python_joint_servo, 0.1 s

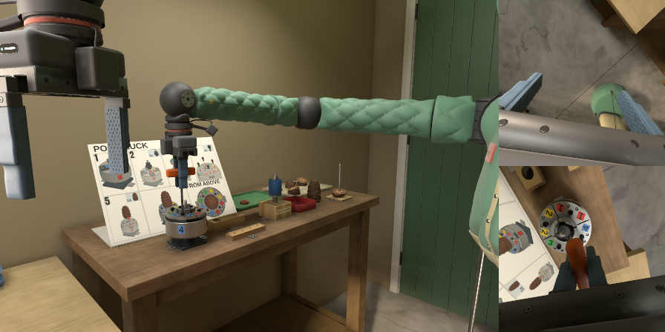R joints 93 16 -87 80 -88 94 14, 865 77 175, 0 0 -100, -76 65 0, 15. L joints -22 122 20 100 118 -80 20, 705 566 294, 0 0 -100, 0 -100 0, 110. Torso joints 630. Base. Camera 447 827 350, 30 -94 -16, -95 -30 -1
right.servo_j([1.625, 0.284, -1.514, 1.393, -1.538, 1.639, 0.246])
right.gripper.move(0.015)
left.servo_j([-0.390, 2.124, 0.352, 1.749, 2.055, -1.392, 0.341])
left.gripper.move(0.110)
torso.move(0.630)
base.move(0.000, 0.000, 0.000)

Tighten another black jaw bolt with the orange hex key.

right.servo_j([1.637, 0.283, -1.527, 1.391, -1.527, 1.632, 0.759])
right.gripper.move(0.000)
left.servo_j([-0.389, 2.125, 0.353, 1.747, 2.057, -1.394, 0.340])
torso.move(0.628)
